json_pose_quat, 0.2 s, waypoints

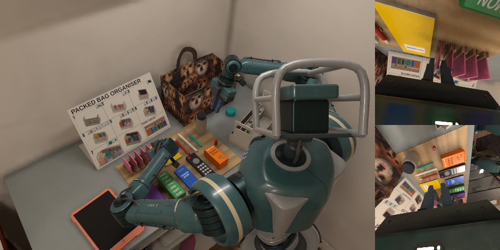R 485 -133 253, 1 31 -95, -100 1 -1, 17. L 563 146 68, 64 6 -76, -9 100 0, 15. Base. Camera -213 490 1102, 58 -40 -72, -56 -83 1
{"right": {"position": [0.485, -0.133, 0.253], "rotation": [0.114, -0.697, 0.700, 0.109], "gripper": 0.017}, "left": {"position": [0.563, 0.146, 0.068], "rotation": [0.344, -0.042, 0.938, 0.015], "gripper": 0.015}, "base": [0.000, 0.000, 0.000]}

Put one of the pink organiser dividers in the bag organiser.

{"right": {"position": [0.485, -0.133, 0.254]}, "left": {"gripper": 0.002}}
